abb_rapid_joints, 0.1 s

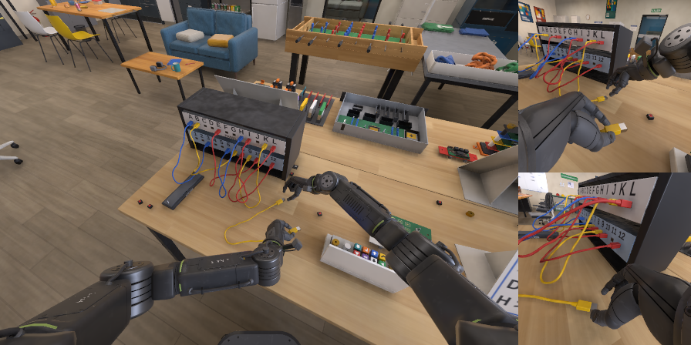R joints 39 25 -48 59 80 -41 -6, 597 -109 40, -16 49 -86, 95 32 0, 17, tips 13 19 104, 13 60 105, 5 36 62, -8 34 56, -18 33 50. L joints 31 16 -84 98 -21 -64 136, 435 -104 63, 28 -66 -70, -92 -39 0, 3, tips 12 -28 104, 13 -50 105, 6 -38 52, -9 -36 47, -18 -35 43. Torso joints 870. Base. Head 0 48. Camera 133 -1 688, 67 0 -75, 0 -100 0
T_ROB_R: MoveAbsJ [39.0,24.9,-48.2,59.0,79.8,-40.7,-5.6], vmax, fine, tool0;
T_ROB_R: g_MoveTo 16.8;
T_ROB_R: Set_thumb [13.1,18.8,104.3];
T_ROB_R: Set_index [12.9,60.3,105.5];
T_ROB_R: Set_middle [5.3,36.2,62.2];
T_ROB_R: Set_ring [-8.2,33.6,55.6];
T_ROB_R: Set_little [-17.6,32.6,49.6];
T_ROB_L: MoveAbsJ [31.3,15.8,-84.4,97.7,-21.3,-63.6,136.0], vmax, fine, tool0;
T_ROB_L: g_MoveTo 3.2;
T_ROB_L: Set_thumb [12.4,-28.2,103.8];
T_ROB_L: Set_index [13.2,-49.8,105.0];
T_ROB_L: Set_middle [5.7,-38.2,52.4];
T_ROB_L: Set_ring [-8.6,-36.4,46.8];
T_ROB_L: Set_little [-18.2,-34.9,42.8];
Set_torso [869.9];
Set_base [0.0,0.0,0.0];
Set_head [0.0,48.1];

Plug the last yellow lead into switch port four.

T_ROB_R: MoveAbsJ [39.8,20.6,-48.2,52.1,83.0,-41.9,-15.6], vmax, fine, tool0;
T_ROB_R: g_MoveTo 17.0;
T_ROB_R: Set_thumb [13.2,18.6,104.4];
T_ROB_R: Set_index [12.9,60.4,105.5];
T_ROB_R: Set_middle [5.3,36.2,62.3];
T_ROB_R: Set_ring [-8.3,33.7,55.1];
T_ROB_R: Set_little [-17.4,32.6,49.5];
T_ROB_L: g_MoveTo 0.0;
T_ROB_L: Set_thumb [13.4,-39.3,100.0];
T_ROB_L: Set_index [14.9,-38.8,101.0];
T_ROB_L: Set_middle [5.6,-38.2,52.3];
T_ROB_L: Set_ring [-8.9,-35.8,47.2];
T_ROB_L: Set_little [-17.8,-34.9,42.9];
Set_base [-0.1,0.1,0.0];
